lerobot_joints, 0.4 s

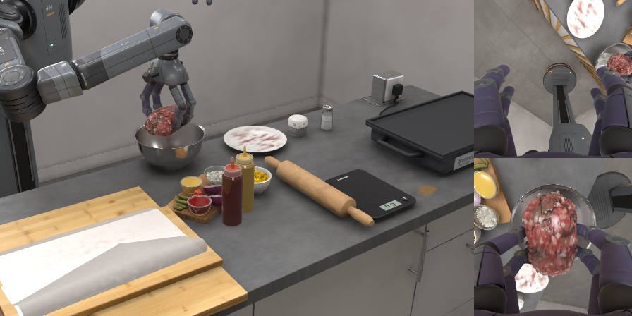R joints 62 57 -53 104 -102 108 65, 549 -230 150, -3 -2 -100, -91 42 1, 73, tips 22 -48 176, 22 44 176, -22 43 176, -22 -42 176. L joints 139 36 -120 80 -53 99 -53, 588 132 427, 0 0 -100, 0 -100 0, 151, tips 22 88 176, 22 -88 176, -22 -88 176, -22 88 176. Torso joints 700. Camera 1018 -1796 841, -15 88 -45, 98 18 1
{"right_j1.pos": 61.8, "right_j2.pos": 57.3, "right_j3.pos": -52.9, "right_j4.pos": 104.1, "right_j5.pos": -101.8, "right_j6.pos": 107.7, "right_j7.pos": 65.0, "right_grip.pos": 48, "right_thumb_x.pos": 22.2, "right_thumb_y.pos": -48.1, "right_thumb_z.pos": 175.6, "right_index_x.pos": 22.1, "right_index_y.pos": 43.8, "right_index_z.pos": 175.8, "right_middle_x.pos": -22.1, "right_middle_y.pos": 43.3, "right_middle_z.pos": 176.3, "right_ring_x.pos": -22.1, "right_ring_y.pos": -42.4, "right_ring_z.pos": 176.0, "left_j1.pos": 138.7, "left_j2.pos": 35.6, "left_j3.pos": -119.6, "left_j4.pos": 80.1, "left_j5.pos": -53.2, "left_j6.pos": 99.1, "left_j7.pos": -52.9, "left_grip.pos": 100, "left_thumb_x.pos": 22.1, "left_thumb_y.pos": 87.6, "left_thumb_z.pos": 175.9, "left_index_x.pos": 22.1, "left_index_y.pos": -87.6, "left_index_z.pos": 175.9, "left_middle_x.pos": -22.1, "left_middle_y.pos": -87.6, "left_middle_z.pos": 175.9, "left_ring_x.pos": -22.1, "left_ring_y.pos": 87.7, "left_ring_z.pos": 175.9, "t1.pos": 700.3}

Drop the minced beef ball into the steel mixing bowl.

{"right_j1.pos": 63.9, "right_j2.pos": 57.0, "right_j3.pos": -55.4, "right_j4.pos": 103.6, "right_j5.pos": -100.8, "right_j6.pos": 106.7, "right_j7.pos": 65.2, "right_grip.pos": 39, "right_thumb_x.pos": 22.2, "right_thumb_y.pos": -46.1, "right_thumb_z.pos": 175.6, "right_index_x.pos": 22.1, "right_index_y.pos": 40.8, "right_index_z.pos": 175.8, "right_middle_x.pos": -22.1, "right_middle_y.pos": 40.4, "right_middle_z.pos": 176.1, "right_ring_x.pos": -22.1, "right_ring_y.pos": -39.5, "right_ring_z.pos": 176.0, "left_j1.pos": 138.7, "left_j2.pos": 35.7, "left_j3.pos": -119.6, "left_j4.pos": 80.3, "left_j5.pos": -53.2, "left_j6.pos": 99.1, "left_j7.pos": -52.8, "left_grip.pos": 100, "left_thumb_x.pos": 22.1, "left_thumb_y.pos": 87.6, "left_thumb_z.pos": 175.9, "left_index_x.pos": 22.1, "left_index_y.pos": -87.6, "left_index_z.pos": 175.9, "left_middle_x.pos": -22.1, "left_middle_y.pos": -87.6, "left_middle_z.pos": 175.9, "left_ring_x.pos": -22.1, "left_ring_y.pos": 87.7, "left_ring_z.pos": 175.9, "t1.pos": 701.0}
